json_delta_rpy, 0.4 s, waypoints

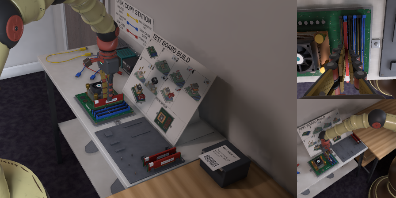R 612 451 77, 0 0 -100, -9 -100 0, 5. Camera 42 -562 830, 51 67 -55, 81 -58 4

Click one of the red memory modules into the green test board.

{"arm": {"position": {"x": 0.0, "y": 0.2, "z": -8.1}, "rotation": {"roll": -0.1, "pitch": -0.6, "yaw": 0.0}, "grip": 0.00}}
